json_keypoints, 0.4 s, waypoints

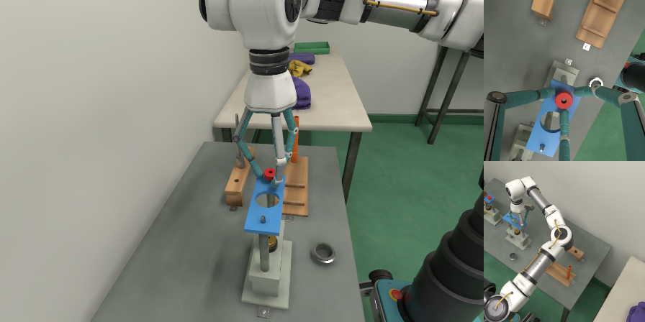R 518 82 248, 0 0 -100, -98 19 0, 35, tips 0 -23 199, 21 12 199, -21 12 199. Base. Camera 489 481 560, 17 -80 -57, -98 -16 -7
{"arm": {"points": [518.3, 82.4, 367.8, 545.0, 77.1, 247.7, 491.0, 87.4, 247.9], "thumb": [0.0, -23.5, 199.2], "index": [20.5, 12.0, 199.0], "middle": [-21.1, 12.2, 199.4]}, "base": [0.0, 0.0, 0.000]}

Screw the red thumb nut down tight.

{"arm": {"points": [517.9, 82.3, 368.2, 535.1, 104.0, 248.2, 500.1, 60.4, 248.3], "thumb": [0.0, -24.2, 200.0], "index": [20.6, 11.6, 199.8], "middle": [-21.0, 12.4, 199.6]}}
